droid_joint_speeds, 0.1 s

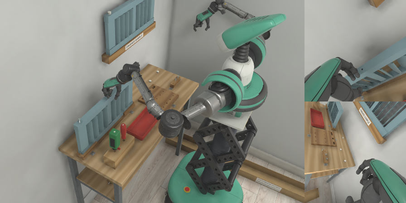R joints 86 96 -71 93 -61 78 131, 401 -479 317, 0 -1 -100, 70 71 0, 41, tips 16 9 116, 15 85 118, 6 43 74, -9 40 66, -21 39 59. L joints 75 73 -62 106 61 -78 36, 523 374 281, -4 13 -99, -99 -13 2, 23, tips 15 -28 125, 24 -65 125, 6 -66 126, -10 -40 66, -22 -39 60. Torso joints 327. Base. Camera -174 1272 1291, 34 -65 -68, -86 -50 6

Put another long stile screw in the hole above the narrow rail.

[0.00, 0.00, 0.00, 0.00, 0.00, 0.00, 0.00, 0.58, 0.000, 0.000, 0.000, 0.000, 0.000, 0.000, 0.000, 0.000, 0.000, 0.000, 0.000, 0.000, 0.000, 0.000, 0.000, -0.11, -0.21, -0.04, 0.40, -0.21, -0.11, 0.42, 0.77, 0.000, 0.000, 0.000, 0.000, 0.000, 0.000, 0.000, 0.000, 0.000, 0.000, 0.000, 0.000, 0.000, 0.000, 0.000, 0.000, 0.000, 0.000, 0.00]
